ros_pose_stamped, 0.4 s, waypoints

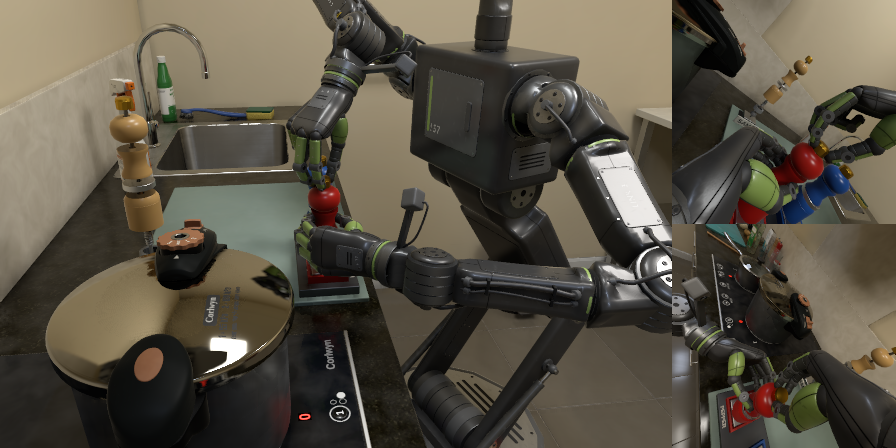R 429 108 198, 0 -2 -100, 91 41 -1, 15, tips 16 33 124, 25 62 125, 6 62 124, -10 42 56, -22 41 51. L 431 117 128, -26 -96 -8, -97 26 -1, 26, tips 16 -26 124, 20 -67 126, 5 -67 125, -13 -72 122, -28 -65 109. Base. Camera 747 791 487, -40 -80 -44, -89 45 0
right_pose: {position: {x: 0.4288, y: 0.1078, z: 0.1981}, orientation: {x: 0.542, y: 0.840, z: -0.008, w: 0.005}}
right_gripper: {position: 0.0146}
right_thumb: {thumb_x: 0.0157, thumb_y: 0.0325, thumb_z: 0.1237}
right_index: {index_x: 0.0248, index_y: 0.0622, index_z: 0.1255}
right_middle: {middle_x: 0.0060, middle_y: 0.0622, middle_z: 0.1244}
right_ring: {ring_x: -0.0104, ring_y: 0.0419, ring_z: 0.0561}
right_little: {little_x: -0.0218, little_y: 0.0414, little_z: 0.0514}
left_pose: {position: {x: 0.4311, y: 0.1170, z: 0.1281}, orientation: {x: 0.444, y: -0.585, z: 0.416, w: 0.536}}
left_gripper: {position: 0.0264}
left_thumb: {thumb_x: 0.0157, thumb_y: -0.0256, thumb_z: 0.1240}
left_index: {index_x: 0.0202, index_y: -0.0671, index_z: 0.1256}
left_middle: {middle_x: 0.0048, middle_y: -0.0669, middle_z: 0.1250}
left_ring: {ring_x: -0.0132, ring_y: -0.0718, ring_z: 0.1221}
left_little: {little_x: -0.0279, little_y: -0.0651, little_z: 0.1092}
base: {forward: 0.0000, left: 0.0000, turn_left: 0.000}

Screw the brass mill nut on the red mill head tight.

right_pose: {position: {x: 0.4316, y: 0.1072, z: 0.2004}, orientation: {x: 0.841, y: 0.540, z: -0.002, w: 0.015}}
right_gripper: {position: 0.0000}
right_thumb: {thumb_x: 0.0171, thumb_y: 0.0482, thumb_z: 0.1187}
right_index: {index_x: 0.0225, index_y: 0.0523, index_z: 0.1225}
right_middle: {middle_x: 0.0058, middle_y: 0.0558, middle_z: 0.1217}
right_ring: {ring_x: -0.0106, ring_y: 0.0421, ring_z: 0.0557}
right_little: {little_x: -0.0214, little_y: 0.0414, little_z: 0.0514}
left_pose: {position: {x: 0.4295, y: 0.1172, z: 0.1269}, orientation: {x: 0.445, y: -0.584, z: 0.413, w: 0.539}}
left_gripper: {position: 0.0117}
left_thumb: {thumb_x: 0.0173, thumb_y: -0.0549, thumb_z: 0.1139}
left_index: {index_x: 0.0201, index_y: -0.0467, index_z: 0.1187}
left_middle: {middle_x: 0.0048, middle_y: -0.0542, middle_z: 0.1195}
left_ring: {ring_x: -0.0126, ring_y: -0.0677, ring_z: 0.1207}
left_little: {little_x: -0.0316, little_y: -0.0631, little_z: 0.1090}
base: {forward: 0.0001, left: 0.0001, turn_left: 0.001}
